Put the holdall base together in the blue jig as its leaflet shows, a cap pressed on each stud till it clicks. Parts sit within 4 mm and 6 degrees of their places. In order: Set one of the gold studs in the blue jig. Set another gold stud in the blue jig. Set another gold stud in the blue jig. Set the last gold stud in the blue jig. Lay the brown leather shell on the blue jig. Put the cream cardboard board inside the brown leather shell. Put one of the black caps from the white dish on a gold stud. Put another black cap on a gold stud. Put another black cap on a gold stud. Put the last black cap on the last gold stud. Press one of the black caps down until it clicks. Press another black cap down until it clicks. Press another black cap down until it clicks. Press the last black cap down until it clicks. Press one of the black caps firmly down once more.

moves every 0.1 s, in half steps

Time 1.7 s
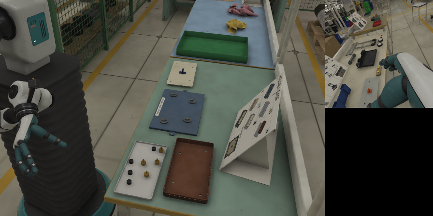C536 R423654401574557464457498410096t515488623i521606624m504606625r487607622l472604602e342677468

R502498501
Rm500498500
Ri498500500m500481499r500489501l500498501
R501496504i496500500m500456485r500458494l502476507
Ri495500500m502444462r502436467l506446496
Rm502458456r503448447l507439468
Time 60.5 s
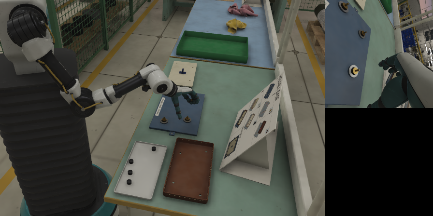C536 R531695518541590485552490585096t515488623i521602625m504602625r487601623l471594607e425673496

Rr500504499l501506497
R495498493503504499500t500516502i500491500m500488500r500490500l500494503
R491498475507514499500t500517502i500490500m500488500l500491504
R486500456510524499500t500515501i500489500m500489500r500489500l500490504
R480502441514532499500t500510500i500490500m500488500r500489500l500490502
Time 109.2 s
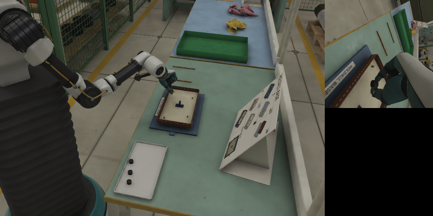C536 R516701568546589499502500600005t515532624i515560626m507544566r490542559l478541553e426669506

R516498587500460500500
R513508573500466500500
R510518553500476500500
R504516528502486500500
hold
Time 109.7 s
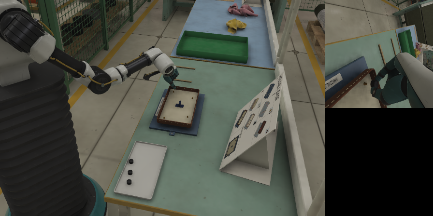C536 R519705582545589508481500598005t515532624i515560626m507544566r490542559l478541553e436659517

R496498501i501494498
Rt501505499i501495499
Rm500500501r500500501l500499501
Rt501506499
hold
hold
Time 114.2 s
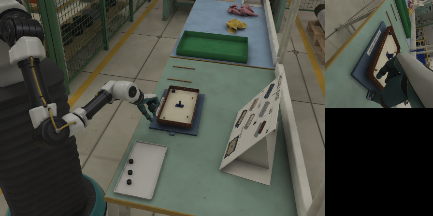C536 R494701512544589488526500597014t515526624i515568625m506543574r490540566l479539559e412663438

hold
hold
B496498500
B489494501
B481490501
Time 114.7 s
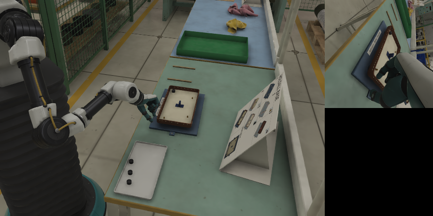C536 R493701511544589488526500597014t515526624i515568625m506543574r490540566l479539559e412662436

B475487501
B468484501
B464481502
B460478502
B457477502
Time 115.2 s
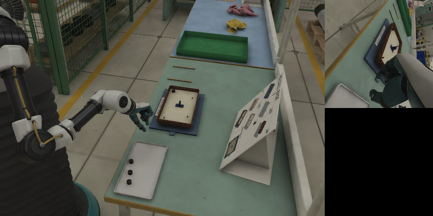C536 R486701493544589489525500597014t515526624i515568625m506543574r490540566l479539559e405662418

B456477502
B456477502
B459478502
B462480502
B467483501
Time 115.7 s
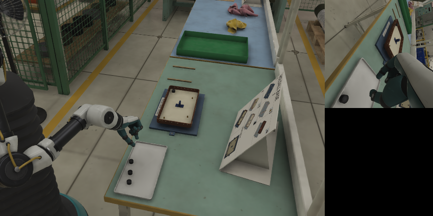C536 R476701470545589489524500597014t515526624i515568625m506543574r490540566l479539559e396662396

B472486501
B480489501
B487493501
hold
hold
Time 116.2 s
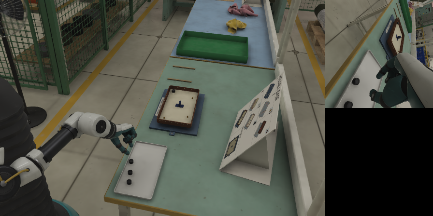C536 R472701461545589489524499597014t515526624i515568625m506543574r490540566l479539559e392663387

hold
R503524506 B500500500
R505550503
R504568501500498502500
R502568502
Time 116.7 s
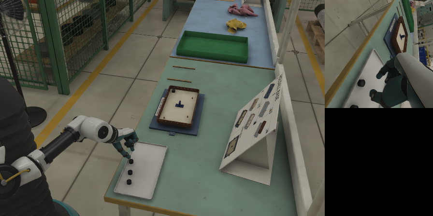C536 R473709462544589489524500597014t515526624i515568625m506543574r490540566l479539559e389667391

R501554504
R499538504
R499518504
hold
hold
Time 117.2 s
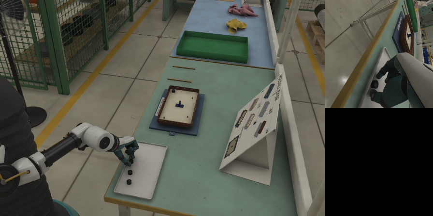C536 R473718462544589489523500597014t515526624i515568625m506543574r490540566l479539559e386670396

Rt500504500i500495500
hold
Ri501495500
Rt500503500i501495500
Rt500503500i501495500
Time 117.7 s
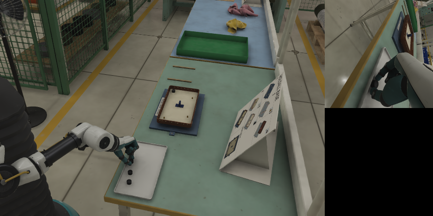C536 R473717462544589490523500597007t515530624i516562626m506543574r490540566l479539559e386670396

Ri500495500
Rt500499500i500498499
Rt500504499i500495498m500500498r500500499l500501499
Rt500506499i501494498m500500497r500500497l501501498
Rt500505499i500497499l501500497
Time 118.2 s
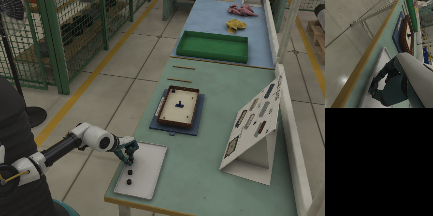C536 R473717462544589490523500597006t515531624i516559625m506544572r491540564l479539558e386670395

Rm500500497r500500497l500500497
Rt501504499m500500497r499500497
Rm500500497r499501498l500501499
hold
R500480502
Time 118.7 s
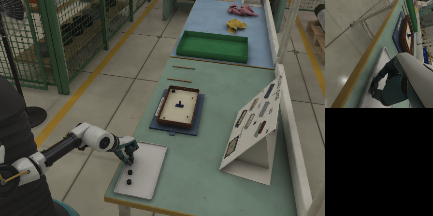C536 R473717462544589490523500597006t515531624i516560625m507544569r490541561l479540555e386670395

R500448502
R508422517500502500500
R520416544500508500500
R539430573500512500500
R548460596500516500500
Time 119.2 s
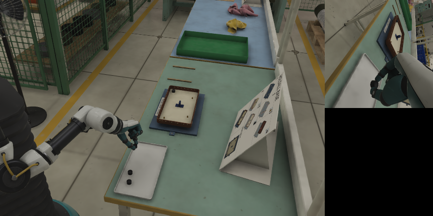C536 R478702471543589488529499596006t515531624i516560625m507544568r490541561l479540555e391671402

R554484610498516500500
R555496616498516500500
R557496615500516498500
R556498611500516498500
R554496612500518498500t500505499i501495499m500500499r500500499l500500499
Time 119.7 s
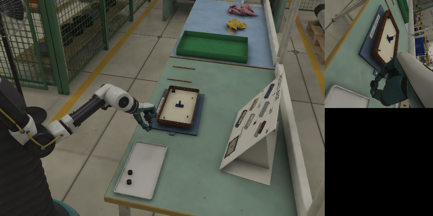C536 R492701497541589481542500591006t515531624i516560625m507544568r490541561l479540555e397676442

R554496614500518498500t500506499m500500498r500501498
R554496612500518498500i501494499l500501498
R553498608500516498500t501507498m500500498r500501498
R548504596500514498500
R537518576500512498500
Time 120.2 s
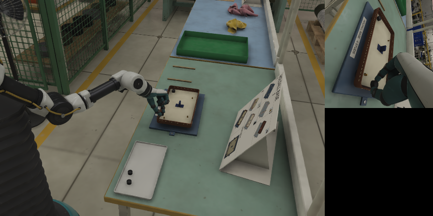C536 R505702522538589475553501585005t515532624i516560626m507544566r490542559l478541553e407662470

R523522549
R509516523
hold
Rt501505499
Rt500503499i500495498
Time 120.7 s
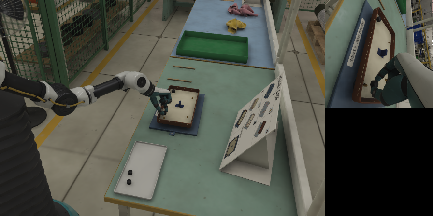C536 R507705527538589475555500583005t515532624i516560626m507544566r490542558l478541553e411655475

Rm500500501r500500501l501499501
Rm500500502
Rt501505499i501497499
R498496498
hold
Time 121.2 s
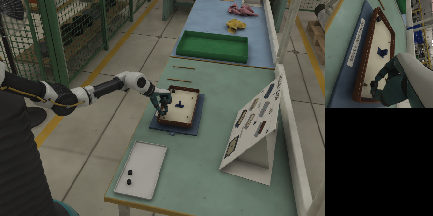C536 R507705527538589475555500583006t515531624i516560625m507544568r490542559l479540554e411656475

R498496498500502500500
hold
hold
R496510499
R493522495502500498500
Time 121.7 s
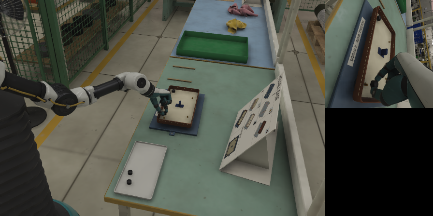C536 R507706526537589475556500583005t515531624i516560625m507544568r490542559l479540554e411655475

R493528495
R495518497t500503499r500500501l500500501
R498506500t500501500i500499500r500500501l500500501
Rt500499500i500501500r500500499l500500499
Rt500497500i500503500r500500499l500500499
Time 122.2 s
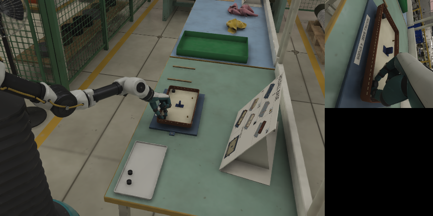C536 R507710526538589475556499583007t515530624i516561626m507544568r490542560l478540554e410656474

Rt500497500i500503500
hold
Ri499503500m500500502r500500502l500500502
Rm500499504r500499505
Rm500500505
Rm500499503r500498503l500500502
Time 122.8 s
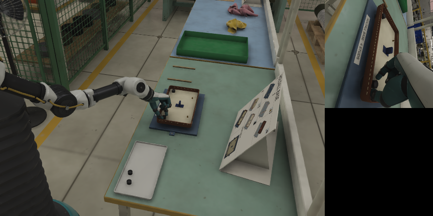C536 R507710526538589475556499583011t515528624i515566626m507543571r490541563l478540556e410656474

Rm499500502r500500502
Rm499500502r500500502l500500502
hold
Rl500500501
Rl501500501
hold
R496494501
Rl500499501
hold
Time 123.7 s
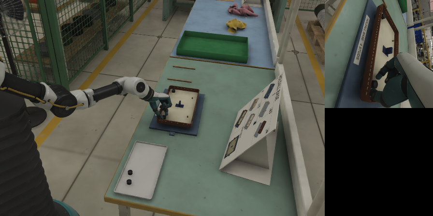C536 R507710526538589475556499583012t515528624i515566626m506543574r490540566l479539559e410657474

hold
R492468489t500498500i500502500
R486444474
R474442443500502500500
R462464412
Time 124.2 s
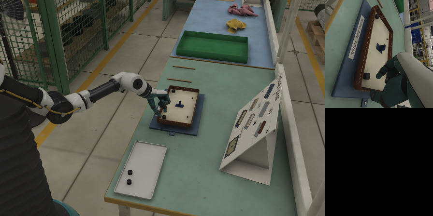C536 R504702519538589475556499583014t515526624i515568626m506543574r490540566l478539559e407661470

R453484394498504502500
R452492390498504500500
R452498390498504500500
R452498390500504500500
R452498390500504502500
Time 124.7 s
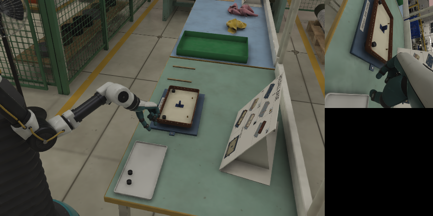C536 R493701493537589474559499581015t515526624i515568626m506543574r490540566l478539559e397675449

R452498390498504502500
R452498388498504500500
R452500388498504500500
R452498388500504500500
R452500390500504502500
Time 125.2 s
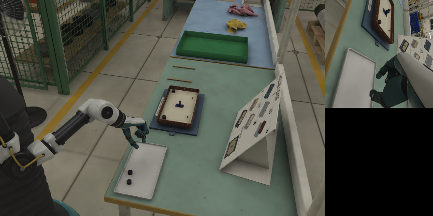C536 R481701466537589473561499579015t515526624i515568626m506543574r490540566l478539559e389677418

R452506390498504500500
R456516399498504500500
R467532426
R480544460
R492536485
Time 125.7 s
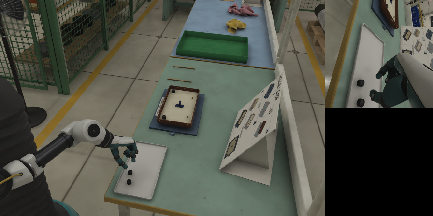C536 R474706448536589472562500578015t515526624i515568626m506543574r490540566l478539559e385666388

hold
hold
hold
hold
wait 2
R501498506
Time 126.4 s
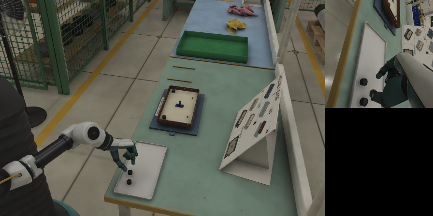C536 R473709447536589472562500578015t515526624i515568626m506543574r490540566l478539559e384666388

hold
hold
R500498502
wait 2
R500520502
R500540502
